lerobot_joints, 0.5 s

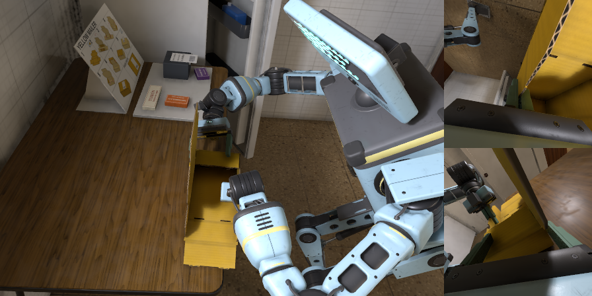R joints 89 45 -61 97 126 -51 -46, 537 -79 820, 1 94 -34, 94 -12 -33, 110. L joints 100 45 -70 121 87 -68 161, 443 70 791, 0 -56 -83, 100 0 -1, 2. Torso joints 278. Base. Camera 533 767 1577, -3 -76 -65, -100 -3 8
{"right_j1.pos": 89.2, "right_j2.pos": 45.4, "right_j3.pos": -61.0, "right_j4.pos": 97.3, "right_j5.pos": 125.8, "right_j6.pos": -50.5, "right_j7.pos": -45.6, "right_grip.pos": 100, "left_j1.pos": 99.9, "left_j2.pos": 44.7, "left_j3.pos": -69.7, "left_j4.pos": 121.0, "left_j5.pos": 87.0, "left_j6.pos": -68.3, "left_j7.pos": 160.8, "left_grip.pos": 2, "t1.pos": 277.6, "forward.pos": 0.0, "left.pos": 0.0, "turn_left.pos": 0.0}

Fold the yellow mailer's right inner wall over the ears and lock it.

{"right_j1.pos": 97.2, "right_j2.pos": 55.0, "right_j3.pos": -74.4, "right_j4.pos": 113.1, "right_j5.pos": 103.1, "right_j6.pos": -30.4, "right_j7.pos": -17.4, "right_grip.pos": 100, "left_j1.pos": 99.8, "left_j2.pos": 44.6, "left_j3.pos": -69.9, "left_j4.pos": 121.0, "left_j5.pos": 85.8, "left_j6.pos": -67.8, "left_j7.pos": 161.7, "left_grip.pos": 0, "t1.pos": 279.1, "forward.pos": 0.0, "left.pos": -0.2, "turn_left.pos": 0.0}
